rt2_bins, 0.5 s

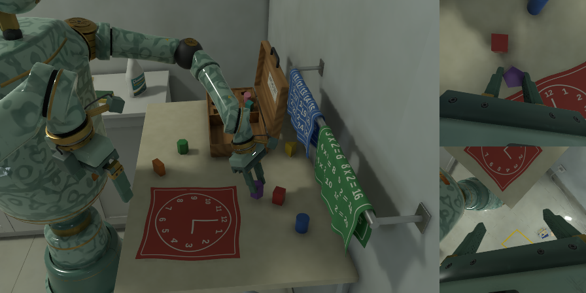R 320 -237 350, 6 17 -98, 94 -34 0, 110. L 578 106 67, 31 -15 -94, -43 -90 0, 35. Base. Camera 642 -684 805, -17 78 -60, 98 19 -4

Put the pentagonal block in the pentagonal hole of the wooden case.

0 128 128 128 128 128 128 0 116 175 176 128 127 130 187 128 128 128
